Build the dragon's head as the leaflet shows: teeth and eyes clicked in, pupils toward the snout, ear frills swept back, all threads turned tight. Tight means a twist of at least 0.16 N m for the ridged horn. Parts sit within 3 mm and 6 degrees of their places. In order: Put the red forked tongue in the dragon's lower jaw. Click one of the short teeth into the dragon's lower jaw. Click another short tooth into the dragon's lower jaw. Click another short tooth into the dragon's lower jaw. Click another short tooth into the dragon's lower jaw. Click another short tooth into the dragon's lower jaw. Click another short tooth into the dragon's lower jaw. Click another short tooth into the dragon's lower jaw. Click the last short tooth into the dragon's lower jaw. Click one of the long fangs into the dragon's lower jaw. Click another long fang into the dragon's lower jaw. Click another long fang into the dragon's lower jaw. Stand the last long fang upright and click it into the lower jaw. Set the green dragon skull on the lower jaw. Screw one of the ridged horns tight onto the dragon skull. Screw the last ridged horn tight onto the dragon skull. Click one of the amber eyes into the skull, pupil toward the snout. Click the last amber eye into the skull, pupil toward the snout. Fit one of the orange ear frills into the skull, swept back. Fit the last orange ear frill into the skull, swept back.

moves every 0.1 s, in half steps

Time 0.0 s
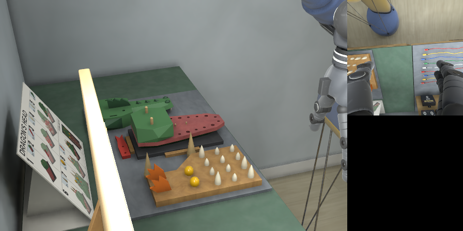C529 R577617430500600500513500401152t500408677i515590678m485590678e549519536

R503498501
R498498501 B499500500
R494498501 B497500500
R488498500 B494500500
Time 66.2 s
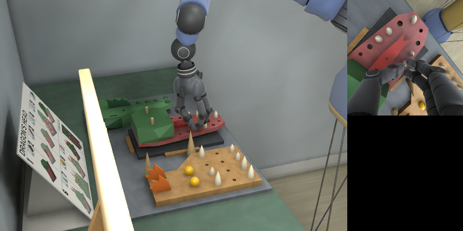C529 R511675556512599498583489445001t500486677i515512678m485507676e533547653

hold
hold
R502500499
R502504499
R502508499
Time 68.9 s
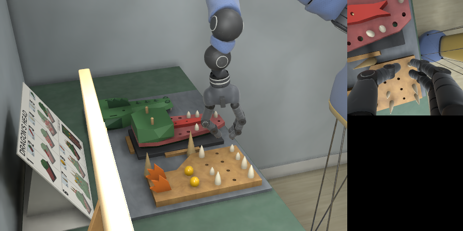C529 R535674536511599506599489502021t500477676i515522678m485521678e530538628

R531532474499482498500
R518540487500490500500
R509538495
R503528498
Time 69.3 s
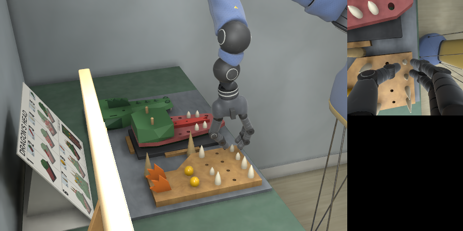C529 R540682533511599507599489511022t500477676i515522678m485521678e527542621

R502514499
hold
hold
hold
R502500499t500504500i500495500m500495500
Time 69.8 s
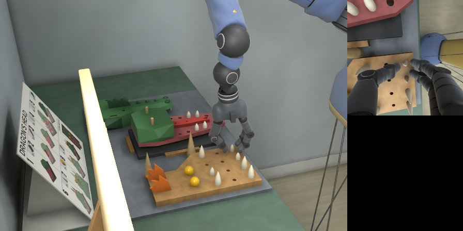C529 R540684533510599507599489511022t500477676i515522678m485521678e526544621

R501502497
Rt500504500i500495500m500494500
Rt500504501i500495500m500494500
R502500499t500504501i500495500m500494500
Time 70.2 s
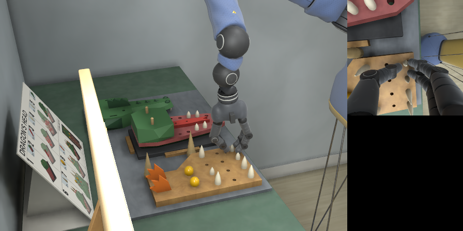C529 R539684533510599507599489511011t500482676i515516678m485515678e526544621

Rt500505500i500495500m500494500
Rt500506500i500499500m500494500
Rt500506500m500495500
Rt500502499i500496499m500498499
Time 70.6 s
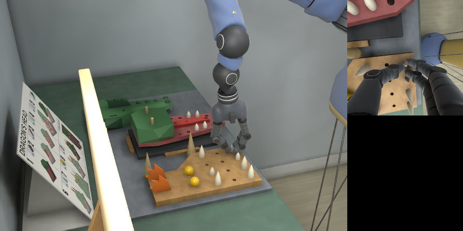C529 R539684533510599507599489511002t500487677i515515679m485509679e526544621

Rt500504497i500492497m500497498
R504500500t500507496i500489496m500495497
Rt500508496
Ri500490496m500496498
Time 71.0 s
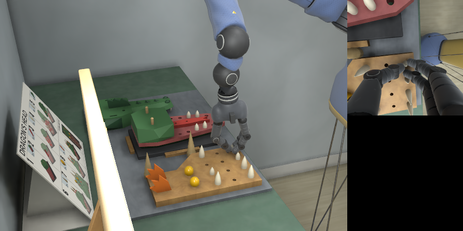C529 R540685533510599507599489511000t500488676i515513678m485504676e526544621

hold
R502496499
R502490499
R503484498
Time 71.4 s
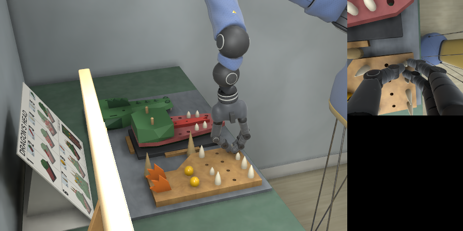C529 R539684533510599507599489511000t500488676i515513678m485503675e526544621

R503476498e509484507
R500462500e514474512
R499450505500498500500e518468522
R497446523500494500500e523468538
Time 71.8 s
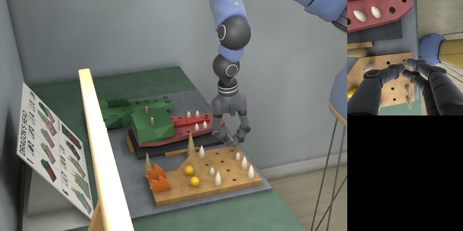C529 R539677534510599507599489512000t500488676i515513678m485503675e529539624

R495452543500488500500e525468550
R491464566502480499500e527474565
R488478582502474499500e527482572
R487490587500472500500e528490574
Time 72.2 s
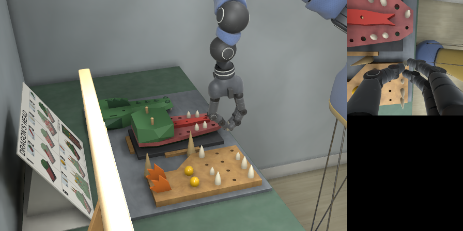C529 R537669547509599508596489525000t500488676i515513678m485503675e535533637

R486494585500472500500e527492572
R487496575502476499500
R490498564502482499500
R494502548503488501500
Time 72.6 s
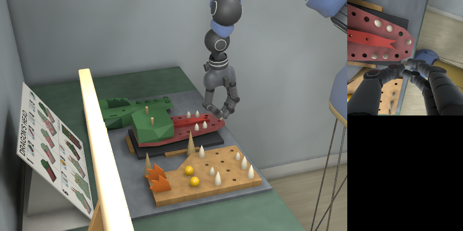C529 R534669564509599509590489541000t500488676i515513678m485503675e540532651

R497506534503492501500
R499514517
R500518504
R502512499
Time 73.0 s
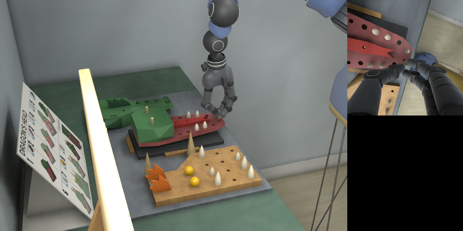C529 R533672569508599510589488544000t500488676i515513678m485503675e540534654

hold
R503498498
hold
hold
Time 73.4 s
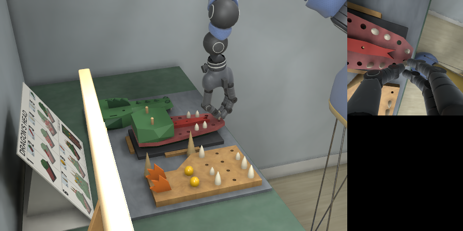C529 R533673569508599510589488544000t500488676i515513678m485503675e540534654

R501502497
R502504496
R503506498e498504501
R503506498e498504501
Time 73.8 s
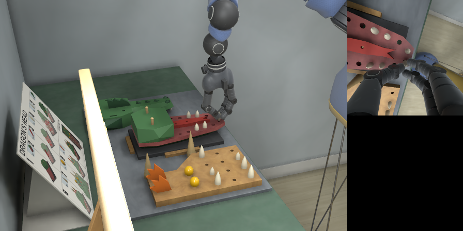C529 R533674568508599510589488544000t500488676i515513678m485503675e539534653

R502506499e498506504
R502504499
hold
hold
